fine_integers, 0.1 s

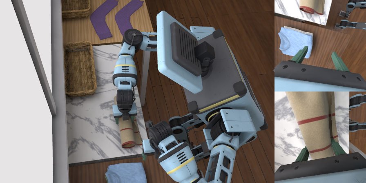R 482 32 25, -1 0 -100, -100 -3 1, 65. L 386 295 163, 0 1 -100, -100 -2 0, 80. Base. Camera 590 803 1389, -12 -56 -82, -99 14 4
48221,3159,2529,22480,-21906,-137,6461,38604,29480,16348,-22421,21942,68,8012,0,0,0

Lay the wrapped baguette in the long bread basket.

48220,3159,5129,22484,-21917,-137,5782,38591,29479,16359,-22420,21942,66,8012,-1,-6,0
